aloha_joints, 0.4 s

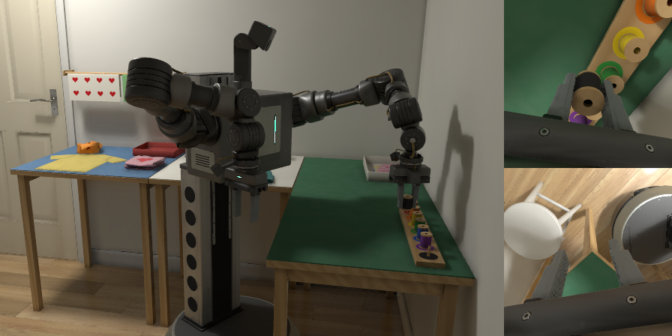R joints 131 50 -122 136 -73 18 81, 389 -327 907, 0 0 -100, -100 0 0, 51. L joints 110 17 -117 84 -71 21 112, 589 181 863, 0 0 -100, 69 72 0, 31. Torso joints 602. Base. Camera 1204 -1157 1332, -67 70 -25, 72 69 1
[1.924, 0.303, -2.043, 1.467, -1.247, 0.372, 1.951, 0.28, 2.279, 0.870, -2.132, 2.367, -1.267, 0.311, 1.421, 0.46, 0.602, 0.000, 0.000, 0.000]

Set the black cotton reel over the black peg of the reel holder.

[1.924, 0.307, -2.044, 1.469, -1.245, 0.371, 1.949, 0.20, 2.279, 0.866, -2.131, 2.368, -1.267, 0.312, 1.424, 0.46, 0.602, 0.000, 0.000, -0.157]
